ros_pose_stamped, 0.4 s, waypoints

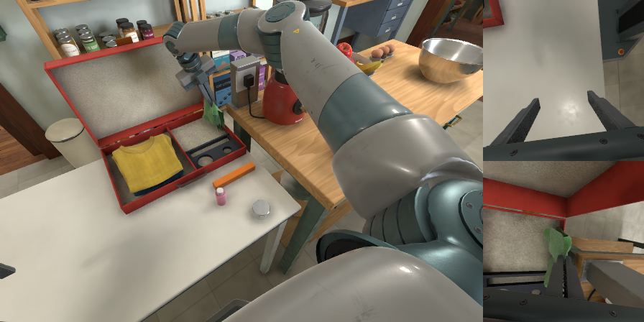R 785 -345 129, 0 -32 -95, 1 -95 32, 3. L 425 295 142, 0 0 -100, -100 -1 0, 100. Base. Camera 121 -42 625, 54 -36 -76, -55 -83 0
right_pose: {position: {x: 0.7845, y: -0.3451, z: 0.1292}, orientation: {x: 0.987, y: 0.006, z: 0.001, w: 0.161}}
right_gripper: {position: 0.0032}
left_pose: {position: {x: 0.4249, y: 0.2952, z: 0.1419}, orientation: {x: -0.710, y: 0.705, z: 0.001, w: 0.001}}
left_gripper: {position: 0.0998}
base: {forward: 0.0000, left: 0.0000, turn_left: 0.000}

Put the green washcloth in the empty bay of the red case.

right_pose: {position: {x: 0.7840, y: -0.2585, z: 0.0664}, orientation: {x: 0.966, y: 0.004, z: 0.001, w: 0.260}}
right_gripper: {position: 0.0010}
left_pose: {position: {x: 0.4248, y: 0.2954, z: 0.1419}, orientation: {x: -0.710, y: 0.705, z: 0.001, w: 0.001}}
